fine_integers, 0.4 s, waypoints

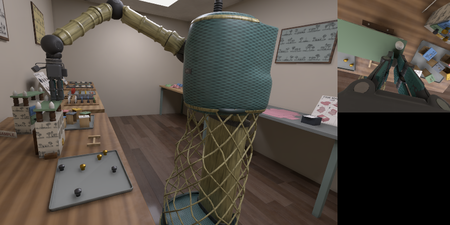R 815 -184 230, 0 -1 -100, -4 -100 1, 13. Base. Camera 719 800 394, -45 -86 -25, -89 45 6
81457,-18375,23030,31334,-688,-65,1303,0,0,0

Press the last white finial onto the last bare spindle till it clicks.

81472,-18395,23285,31335,-530,-23,3421,-1,1,-3
